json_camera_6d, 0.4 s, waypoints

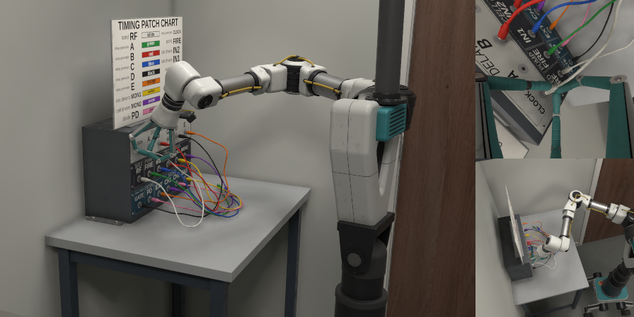R -271 4 1777, -43 75 50, -7 53 -85, 7, tips 0 -13 167, 5 6 165, -5 7 166. Base. Camera 656, 2 -97 -26
{"arm": {"position": [-0.271, 0.004, 1.777], "rotation": [0.900, 0.398, 0.175, -0.070, 0.530, -0.845], "gripper": 0.007, "thumb": [0.000, -0.013, 0.167], "index": [0.005, 0.006, 0.165], "middle": [-0.005, 0.007, 0.166]}, "base": [0.000, 0.000, 0.000]}

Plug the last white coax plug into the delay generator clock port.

{"arm": {"position": [-0.275, 0.006, 1.775], "rotation": [0.901, 0.395, 0.177, -0.066, 0.530, -0.845], "gripper": 0.000, "thumb": [0.000, 0.006, 0.155], "index": [-0.010, -0.006, 0.154], "middle": [0.010, -0.006, 0.153]}, "base": [0.000, 0.000, 0.000]}
